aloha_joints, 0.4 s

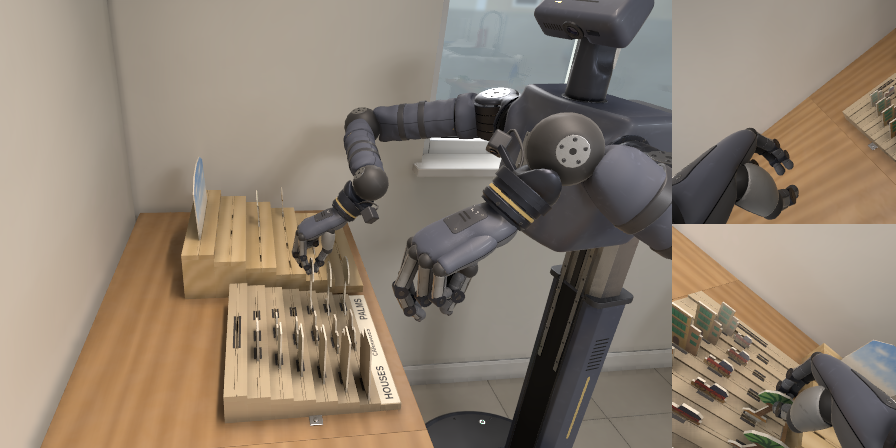R joints 73 40 -91 116 33 -84 90, 533 -130 968, 6 -1 -100, 98 -16 6, 0, tips 15 40 124, 23 53 125, 6 54 125, -10 43 56, -22 41 51. L joints 88 72 -62 107 81 -81 25, 529 351 1203, 0 0 -100, -99 17 0, 19, tips 15 -30 124, 24 -64 125, 7 -64 125, -10 -40 66, -21 -39 60. Torso joints 762. Base. Camera 807 781 1549, -30 -84 -45, -95 31 6
[1.529, 1.253, -1.085, 1.865, 1.414, -1.415, 0.428, 0.20, 0.015, -0.030, 0.124, 0.024, -0.064, 0.125, 0.007, -0.064, 0.125, -0.010, -0.040, 0.066, -0.021, -0.039, 0.060, 1.280, 0.699, -1.581, 2.021, 0.571, -1.460, 1.569, 0.00, 0.015, 0.040, 0.124, 0.023, 0.053, 0.125, 0.006, 0.054, 0.125, -0.010, 0.043, 0.056, -0.022, 0.041, 0.051, 0.762, 0.000, 0.000, 0.000]

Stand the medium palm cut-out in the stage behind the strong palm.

[1.529, 1.253, -1.085, 1.865, 1.415, -1.415, 0.428, 0.20, 0.015, -0.030, 0.124, 0.024, -0.063, 0.125, 0.007, -0.064, 0.125, -0.010, -0.040, 0.066, -0.022, -0.039, 0.059, 1.270, 0.699, -1.585, 2.018, 0.559, -1.456, 1.576, 0.00, 0.017, 0.056, 0.118, 0.021, 0.044, 0.121, 0.005, 0.046, 0.121, -0.010, 0.044, 0.056, -0.021, 0.041, 0.052, 0.762, 0.000, 0.000, 0.000]
